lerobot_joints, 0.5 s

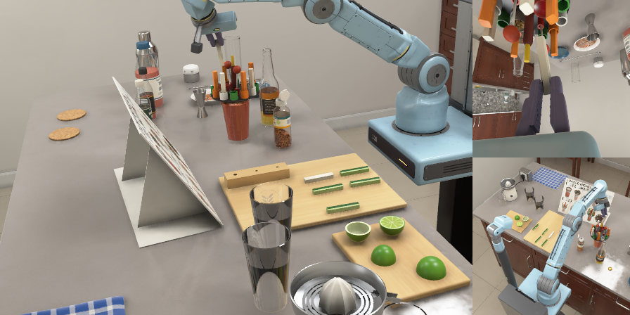R joints -7 48 -21 40 -69 138 46, 647 -87 305, -30 -48 -82, 92 -39 -11, 11. Torso joints 576. Base. Camera 930 1490 714, -18 -89 -43, -97 23 -8
{"j1.pos": -7.4, "j2.pos": 48.2, "j3.pos": -21.1, "j4.pos": 39.8, "j5.pos": -69.3, "j6.pos": 138.0, "j7.pos": 46.2, "grip.pos": 16, "t1.pos": 575.7, "forward.pos": 0.0, "left.pos": 0.0, "turn_left.pos": 0.0}

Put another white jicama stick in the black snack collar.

{"j1.pos": -5.6, "j2.pos": 53.8, "j3.pos": -24.0, "j4.pos": 41.4, "j5.pos": -69.0, "j6.pos": 134.1, "j7.pos": 62.0, "grip.pos": 10, "t1.pos": 575.8, "forward.pos": 0.0, "left.pos": -0.1, "turn_left.pos": 0.0}
